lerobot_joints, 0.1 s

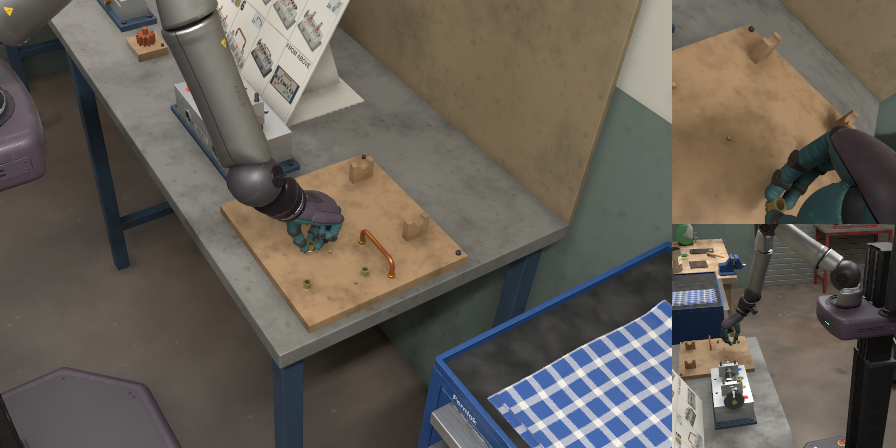R joints 35 60 -11 100 -79 -36 39, 479 -262 37, 0 0 -100, 99 15 0, 5, tips 15 37 124, 24 56 126, 6 58 125, -11 43 56, -22 42 51. Torso joints 853. Base. Camera -12 -1066 971, 41 60 -69, 84 -53 3
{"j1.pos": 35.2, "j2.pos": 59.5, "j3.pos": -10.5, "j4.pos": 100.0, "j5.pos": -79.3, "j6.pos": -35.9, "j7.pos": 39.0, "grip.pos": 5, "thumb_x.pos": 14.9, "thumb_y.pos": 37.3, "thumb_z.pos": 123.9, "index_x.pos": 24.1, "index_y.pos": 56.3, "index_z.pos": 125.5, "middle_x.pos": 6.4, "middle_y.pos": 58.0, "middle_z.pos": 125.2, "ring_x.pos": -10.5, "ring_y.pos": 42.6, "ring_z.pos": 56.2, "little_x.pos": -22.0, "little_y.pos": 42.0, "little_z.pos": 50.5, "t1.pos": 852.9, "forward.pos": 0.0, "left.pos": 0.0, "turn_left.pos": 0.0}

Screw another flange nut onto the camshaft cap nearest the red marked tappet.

{"j1.pos": 34.9, "j2.pos": 59.2, "j3.pos": -10.6, "j4.pos": 100.1, "j5.pos": -80.3, "j6.pos": -36.3, "j7.pos": 38.8, "grip.pos": 0, "thumb_x.pos": 15.9, "thumb_y.pos": 47.3, "thumb_z.pos": 120.6, "index_x.pos": 22.2, "index_y.pos": 50.6, "index_z.pos": 123.6, "middle_x.pos": 6.2, "middle_y.pos": 52.5, "middle_z.pos": 122.9, "ring_x.pos": -10.7, "ring_y.pos": 42.8, "ring_z.pos": 56.1, "little_x.pos": -21.6, "little_y.pos": 42.0, "little_z.pos": 50.4, "t1.pos": 852.9, "forward.pos": 0.0, "left.pos": 0.0, "turn_left.pos": 0.0}
